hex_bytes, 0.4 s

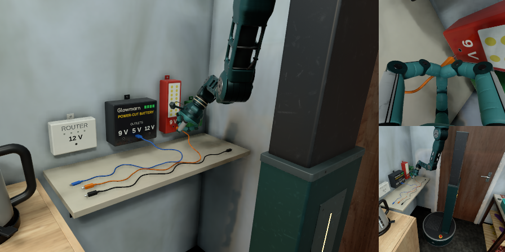R -21 345 1096, -41 78 47, 40 -31 86, 0, tips 0 -9 137, 5 3 134, -9 5 137. Base. Camera 433, 1 29 96, 100 -5 0

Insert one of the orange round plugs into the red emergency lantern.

86B83385D800800800FF2800800800800800800800800800800800800
